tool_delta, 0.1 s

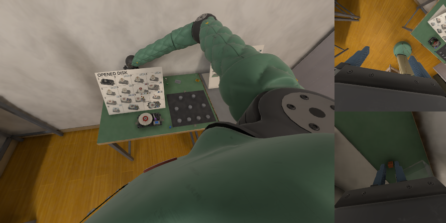R -238 735 728, 0 100 0, 20 0 98, 25. L -676 128 84, 0 100 0, 85 0 52, 110. Base. Head -32 58. Camera 770, 1 85 53, 100 -1 0

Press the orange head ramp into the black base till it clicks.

R500501512 L500500500 B500500500 E501500
